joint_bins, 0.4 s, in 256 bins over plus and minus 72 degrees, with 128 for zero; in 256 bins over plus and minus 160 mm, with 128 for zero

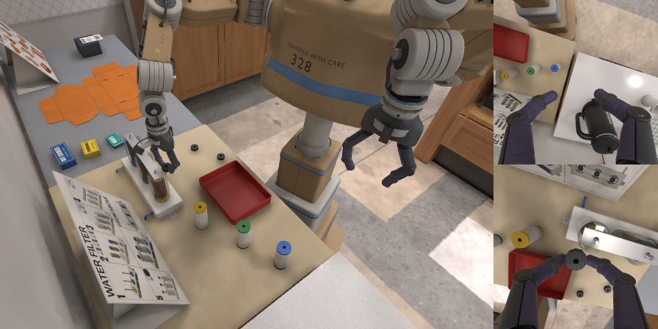R joints 100 27 -123 77 -63 15 -124, 459 -294 192, 0 0 -100, -9 -100 0, 25, tips 0 -21 146, 0 21 146. L joints 138 19 -120 86 -84 45 56, 405 237 463, 0 0 -100, -1 100 0, 54, tips 0 35 146, 0 -35 147. Torso joints 630. Base. Camera 871 255 888, -59 -37 -72, -56 82 4

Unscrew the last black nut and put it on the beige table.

113 118 130 135 136 112 138 21 128 128 128 128 128 128 128 128 128 128 128 128 128 109 128 128 128 128 128 128 128 128 128 128
